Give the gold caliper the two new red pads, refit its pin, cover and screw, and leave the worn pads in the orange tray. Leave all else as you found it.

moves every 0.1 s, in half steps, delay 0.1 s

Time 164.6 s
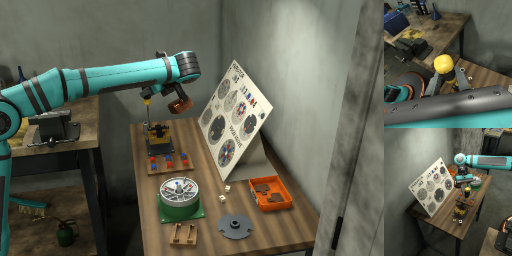C530 R453649571440560554566498575033

R500504500498538501500
R500504500498538501500
R500504500498540501500
R500504500498540501500
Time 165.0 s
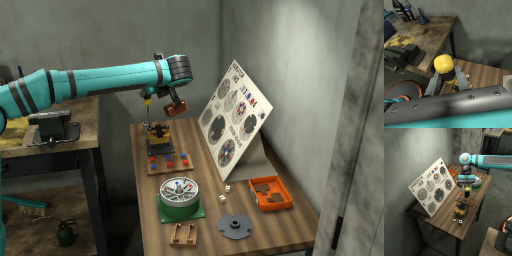C530 R454649571452559565579498561033

R500504500496540501500
R500504500496540501500
R500504500496540501500
R499504498499540503500
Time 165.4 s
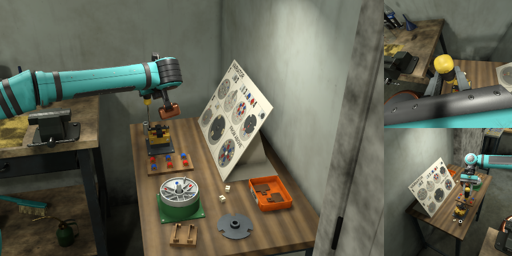C530 R454649572466559573590498544033

R499504498499540503500
R499504498499540503500
R500504500497542503500
R500504500497542503500
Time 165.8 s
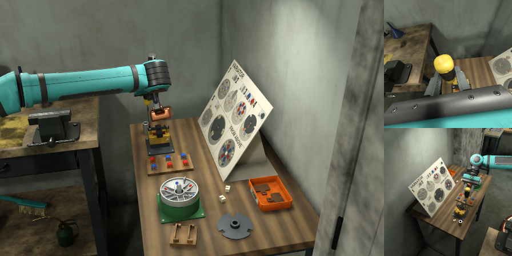C530 R454649571481559578597498526033

R500504500497542503500
R500504500499542503500
R500504500499542503500
R500504500499542503500
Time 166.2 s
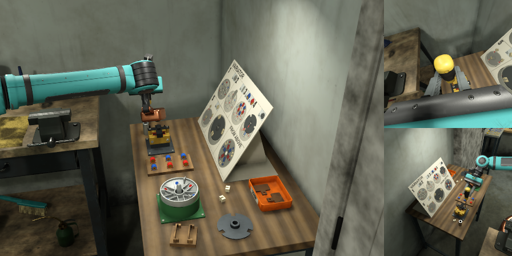C530 R455649572497559580600498505033

R499504498499542503500
R500504500500542504500
R500504500500542504500
R500504500501540504500
